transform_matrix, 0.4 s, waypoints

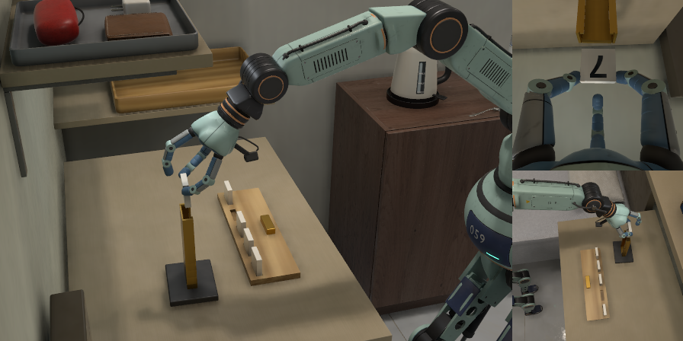R 767 -121 1090, 65 -16 -75, 57 75 33, 45, tips 0 -34 147, 30 18 147, -19 11 144. Camera 1110 960 1729, -37 -79 -49, -90 43 -1
matrix: -0.508 0.570 0.646 0.767 0.637 0.753 -0.164 -0.121 -0.580 0.329 -0.745 1.090; gripper: 0.045; thumb: 0.000 -0.034 0.147; index: 0.030 0.018 0.147; middle: -0.019 0.011 0.144

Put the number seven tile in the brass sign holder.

matrix: -0.506 0.565 0.652 0.769 0.636 0.755 -0.160 -0.120 -0.583 0.334 -0.741 1.085; gripper: 0.029; thumb: 0.000 -0.024 0.144; index: 0.021 0.006 0.143; middle: -0.018 0.010 0.143
